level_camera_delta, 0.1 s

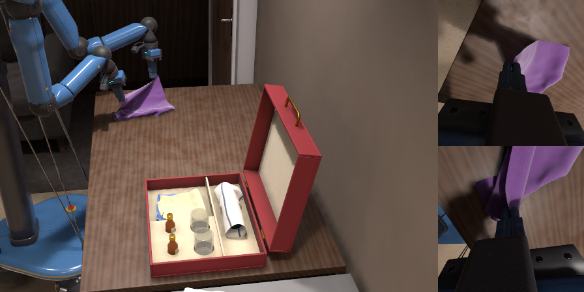R -395 1069 2078, 23 95 22, 97 -23 -3, 2. L -284 1069 2307, 6 98 -19, 56 -19 -81, 2. Base. Camera 1172, 1 53 85, 100 -1 0

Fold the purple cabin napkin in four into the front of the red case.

R518485497503498496498 L504485506496485500503 B500500500
